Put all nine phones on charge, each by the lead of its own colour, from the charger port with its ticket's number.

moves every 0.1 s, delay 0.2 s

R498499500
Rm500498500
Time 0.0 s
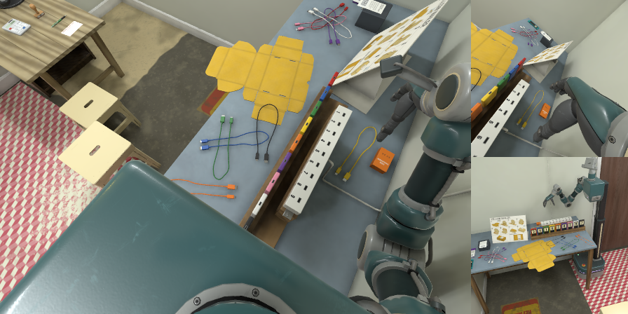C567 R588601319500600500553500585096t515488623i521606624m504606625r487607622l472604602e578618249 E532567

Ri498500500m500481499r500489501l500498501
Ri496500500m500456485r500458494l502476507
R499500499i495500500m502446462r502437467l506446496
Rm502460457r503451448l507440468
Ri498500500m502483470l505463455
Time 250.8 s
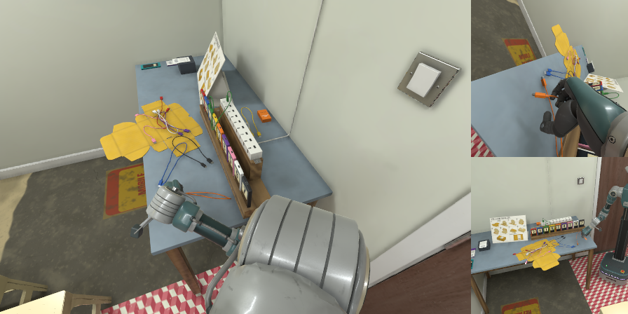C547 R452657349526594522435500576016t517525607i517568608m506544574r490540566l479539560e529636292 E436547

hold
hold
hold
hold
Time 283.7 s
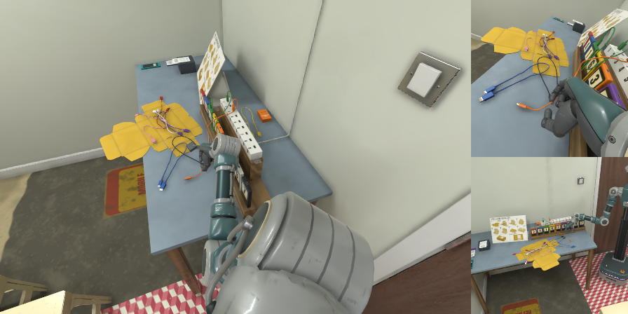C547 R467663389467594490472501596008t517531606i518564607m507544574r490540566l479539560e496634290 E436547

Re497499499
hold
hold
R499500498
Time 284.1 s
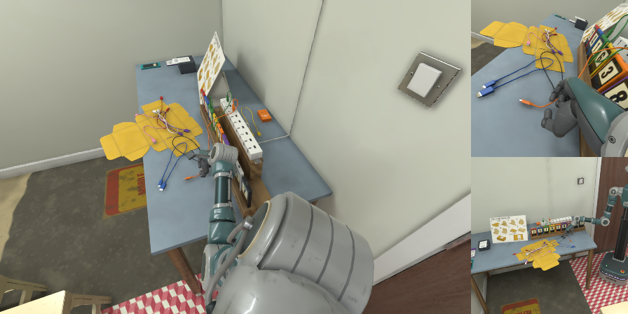C547 R465668389467594490473500596008t517531606i518564607m507544574r490540566l479539560e495634289 E436547

R492504497501499500500
R485508495
R481512494501498499500
R481514494
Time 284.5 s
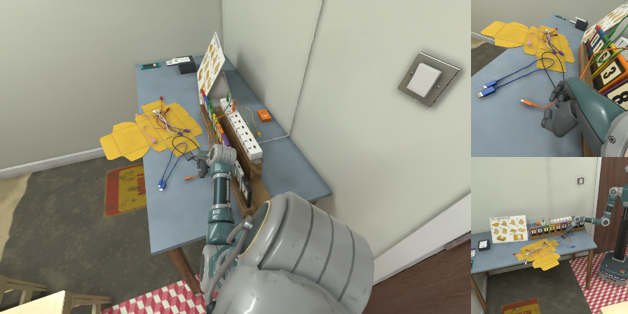C547 R462670388467594491472500596008t517531606i518564607m507544574r490540566l479539560e494634288 E436547

R488515496
R496513497
R501508498
hold
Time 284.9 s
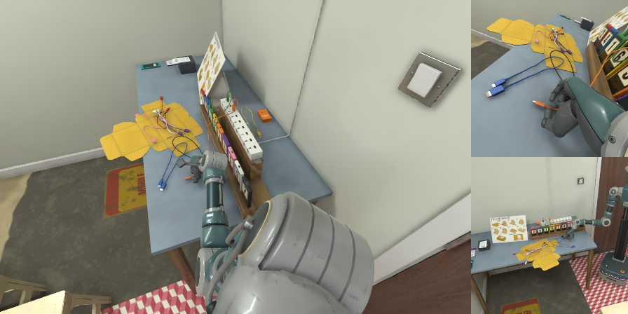C547 R457676387468594491470500596008t517531606i518564607m507544574r490540566l479539560e493634287 E436547

hold
R500499499t500503500i500498500
Rt500505500i500496500
Ri500496500
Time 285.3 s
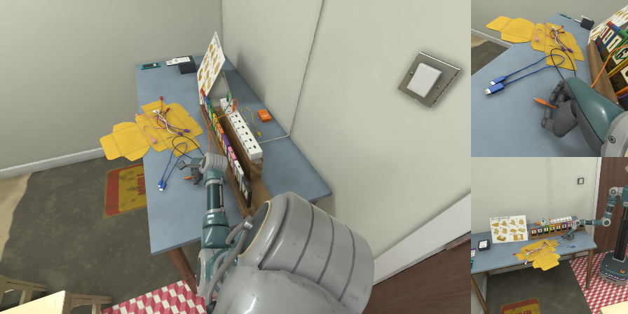C547 R457677387468594491471499596007t517531606i518563607m507544574r490540566l479539560e493634287 E436547

Ri500495500
Ri501495500
Rt500501500i501495500
Rt500502500i501495500
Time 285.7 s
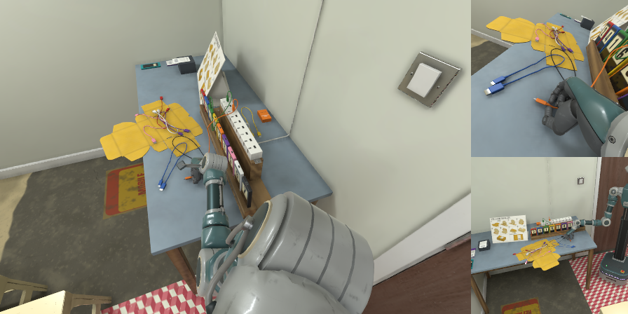C547 R457677387468594491471500596000t517536606i518557608m507544574r490540566l479539560e493634287 E436547

Rt500502500i500495500
Rt500503500i500495500
Rt500500499i500499500
Rt501504497i501496497m500500499r500500499l500500499
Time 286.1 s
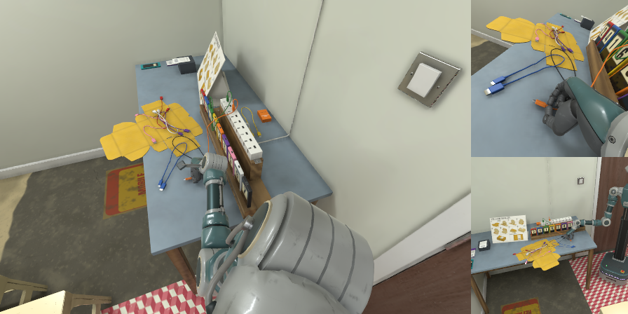C547 R457677387468594491471499596000t518537607i519553608m507544574r490540566l479539560e493634287 E436547

Rt501508496i502493495m500500497r500500497l500500497
Rt501510495i502491494l501500497
Rm500500497r500500497
Rm500500497r500500497l501501497
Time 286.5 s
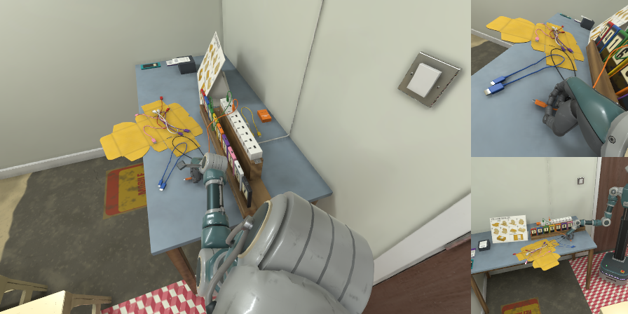C547 R457677387468594491471499596000t518540605i521550607m507544572r490540563l479539557e493634287 E436547

Ri501493496m500500497
Rm500500497r500500497l500500498
Rt501508496i501493496m500500497r500500497l500500498
Rm500500497l500500498
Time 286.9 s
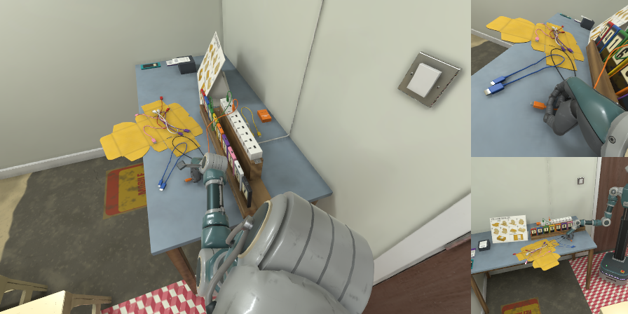C547 R457677387468594491471499596000t517540605i521549607m507544568r490540560l479540554e493634287 E436547

Ri500493496m500500497r499501498l500501498
Rt502508496m500500497
Rt502509496m500501498r500501499l500501499
Rm500501498r500501499l500501499
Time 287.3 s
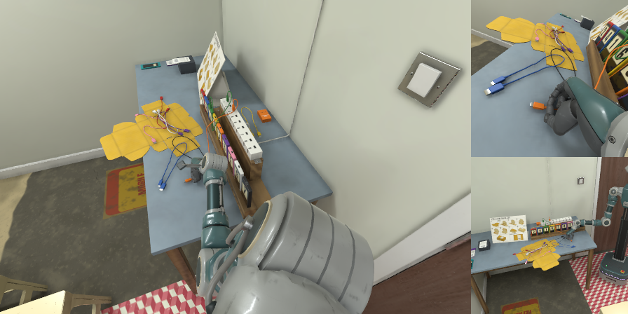C547 R457677387468594491471500596000t517540606i520549607m507544564r490541557l479541552e493634287 E436547

Rt502508496i501493496m500501499
Rt501503498i500499498m500499503r500500502l500500501
R500498499t501495500i499508500m500499506r500499506l501498506
Rt501491501i498513501m500498508r500499505l501498505
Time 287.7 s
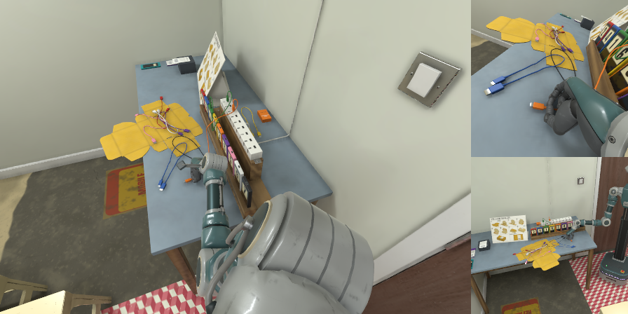C547 R457677387468594491471500596000t517540606i520550607m507545564r490542557l478541552e493634287 E436547

Rm500500504l500499503
Rm499500506r500500502l500500502
Rt500498500r500500502
Rm500500502r500500502l500500502
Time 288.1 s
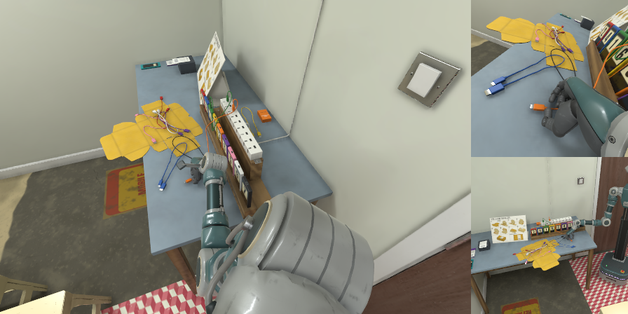C547 R457677387468594491471500596006t518532607i518563608m506543571r490541562l478540557e493634287 E436547

R501499499500498500500m500500501r500500502l500500502
R500500498500495499500r500500502
R500500498500491499500
R499501497500488500500
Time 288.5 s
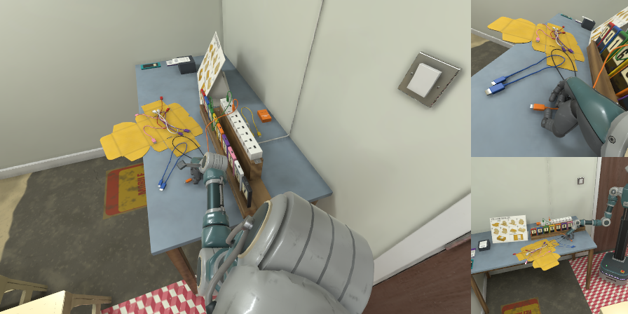C547 R457677387469595490468500595007t518531607i518563608m506543574r490541565l478539559e494634288 E436547

R500502497499488500500
R501505497499491500500
R500505498500494500500
R500503498
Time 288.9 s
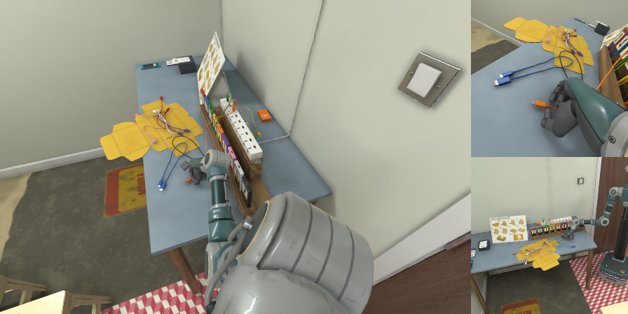C547 R457678386472595484453501588007t518531607i518563608m506543574r490541566l478539559e498634292 E436547

R500503498
hold
hold
Rt499504500i500496500
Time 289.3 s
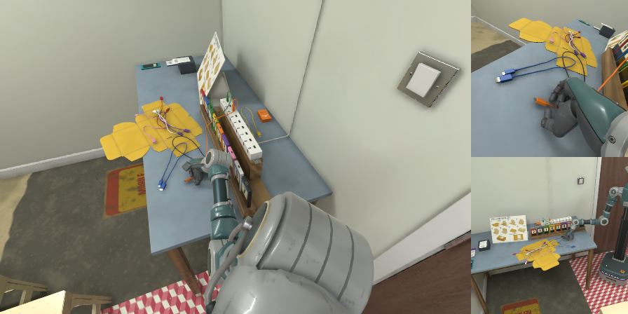C547 R457679386472595484451500587007t518531606i518563608m506543574r490541566l478539559e498634293 E436547

Rt499505500i500495500
hold
Ri501495500
hold
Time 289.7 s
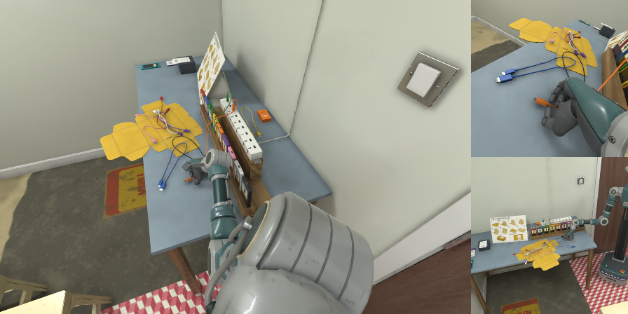C547 R457679386472595484451500587001t518535606i518559607m506543574r490541566l478539559e498634293 E436547

Rt500501501i501496501
Rt500502501i500496501
Ri500496500
Rt499503500i500495499
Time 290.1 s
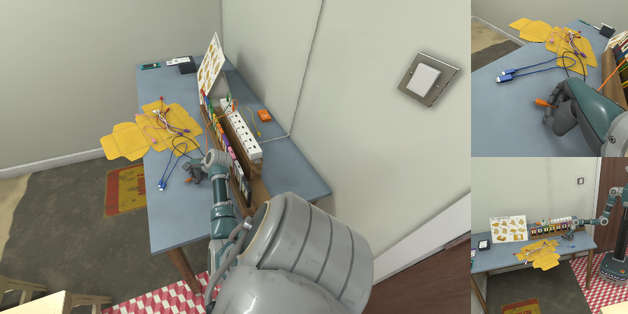C547 R457679386472595484451500587000t518536606i519554608m506543574r490541566l478539559e498634293 E436547

Rt500500499i500498499
Rt500503498i501496498m500500498r500500498l501500498
Rm500500497r500500497
Rt500504498i501496498m500500497l500500497
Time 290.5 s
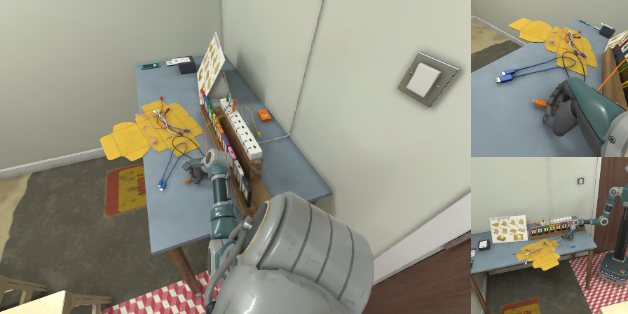C547 R457679386472595484451500587000t518537606i519553608m506543574r490541566l478539559e498634293 E436547

Rt500505498i501495498m500500497r500500497
Rm500500497r500500497l500500498
Rt500506498m500500497r500500497l501501498
Ri500494497m500500497l501501498
